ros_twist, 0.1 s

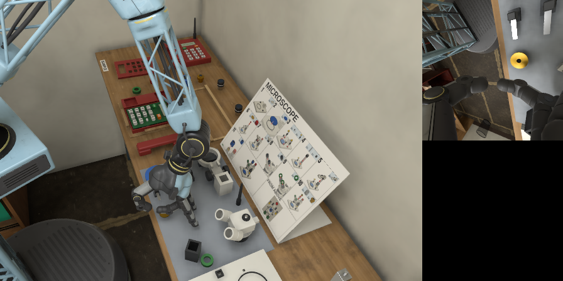R 320 -334 66, -41 15 -90, 70 -57 -42, 14, tips 0 -20 158, 30 125 157, 0 17 160, -30 123 158. Base. Camera 21 -802 933, 51 46 -72, 70 -71 5

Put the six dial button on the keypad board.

twist: {linear: {x: -0.066, y: -0.003, z: -0.004}, angular: {x: 0.00, y: 0.00, z: 0.00}}
gripper: {position: 0.014}
thumb: {thumb_x: 0.000, thumb_y: 0.000, thumb_z: 0.000}
index: {index_x: 0.000, index_y: 0.000, index_z: 0.000}
middle: {middle_x: 0.000, middle_y: 0.000, middle_z: 0.000}
ring: {ring_x: 0.000, ring_y: 0.000, ring_z: 0.000}
cmd_vel: {linear: {x: 0.000, y: 0.000}, angular: {z: 0.00}}
